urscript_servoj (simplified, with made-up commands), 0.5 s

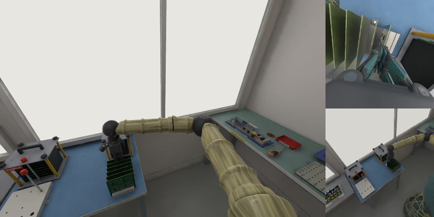R joints 85 19 89 97 85 88 -17, 704 105 985, -1 0 -100, 100 9 -1, 1. Torso joints 740. Base. Camera 138 -24 1616, 85 -23 -48, -26 -97 0
servoj([1.4752, 0.3335, 1.5507, 1.6954, 1.4806, 1.5310, -0.2993])
rq_move(252)
set_torso([0.740])
set_base([0.000, 0.000, 0.0000])

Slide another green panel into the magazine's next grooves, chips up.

servoj([1.4894, 0.3481, 1.5821, 1.6984, 1.5140, 1.5545, -0.2960])
rq_move(255)
set_base([0.000, 0.000, -0.0002])
